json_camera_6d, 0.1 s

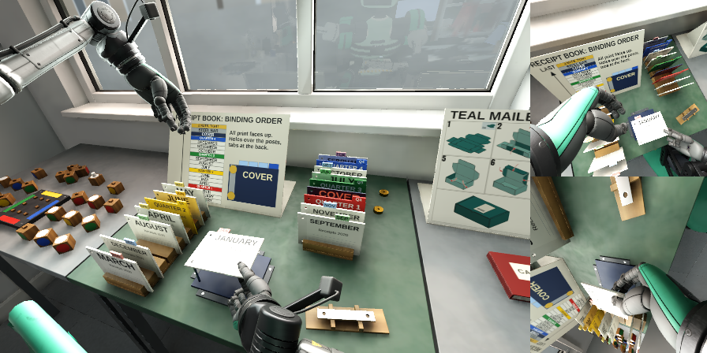R -44 188 487, -45 -41 79, 20 82 54, 0, tips 15 40 124, 23 54 125, 6 53 125, -10 43 56, -22 42 51. L -189 -110 527, 36 93 -8, -34 5 -94, 16, tips 15 -32 125, 24 -63 126, 6 -62 125, -10 -40 65, -22 -39 60. Base. Head 30 24. Camera 1256, -10 -83 -55
{"right": {"position": [-0.044, 0.188, 0.487], "rotation": [0.868, -0.406, 0.286, 0.203, 0.816, 0.541], "gripper": 0.000, "thumb": [0.015, 0.040, 0.124], "index": [0.023, 0.054, 0.125], "middle": [0.006, 0.053, 0.125], "ring": [-0.010, 0.043, 0.056], "little": [-0.022, 0.042, 0.051]}, "left": {"position": [-0.189, -0.110, 0.527], "rotation": [0.868, -0.363, -0.338, -0.342, 0.055, -0.938], "gripper": 0.016, "thumb": [0.015, -0.032, 0.125], "index": [0.024, -0.063, 0.126], "middle": [0.006, -0.062, 0.125], "ring": [-0.010, -0.040, 0.065], "little": [-0.022, -0.039, 0.060]}, "base": [0.000, 0.000, 0.000], "head": [0.521, 0.418]}

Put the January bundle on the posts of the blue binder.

{"right": {"position": [-0.046, 0.188, 0.487], "rotation": [0.868, -0.405, 0.287, 0.202, 0.816, 0.542], "gripper": 0.000, "thumb": [0.017, 0.059, 0.115], "index": [0.021, 0.044, 0.121], "middle": [0.005, 0.044, 0.120], "ring": [-0.010, 0.042, 0.056], "little": [-0.022, 0.042, 0.051]}, "left": {"position": [-0.189, -0.110, 0.527], "rotation": [0.868, -0.363, -0.338, -0.343, 0.055, -0.938], "gripper": 0.016, "thumb": [0.015, -0.032, 0.125], "index": [0.024, -0.063, 0.126], "middle": [0.006, -0.062, 0.125], "ring": [-0.010, -0.040, 0.065], "little": [-0.021, -0.039, 0.059]}, "base": [0.000, 0.000, 0.000], "head": [0.521, 0.418]}
